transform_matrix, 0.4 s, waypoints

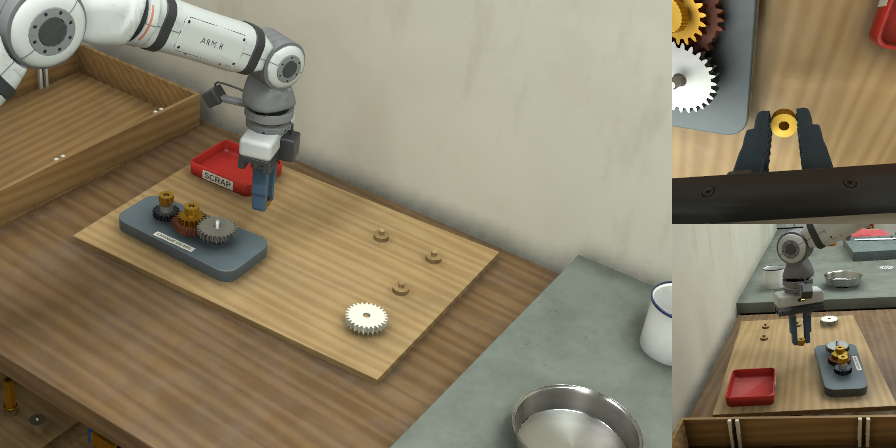R 687 -188 75, -1 0 -100, 95 30 -1, 21. Base. Camera -466 -998 948, 72 43 -54, 55 -83 9
matrix: -0.299 0.954 -0.008 0.687 0.954 0.299 0.005 -0.188 0.007 -0.006 -1.000 0.075; gripper: 0.021
base: 0.000 0.000 0.000

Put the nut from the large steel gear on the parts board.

matrix: -0.131 0.991 -0.001 0.691 0.991 0.131 0.004 -0.189 0.004 0.000 -1.000 0.042; gripper: 0.010
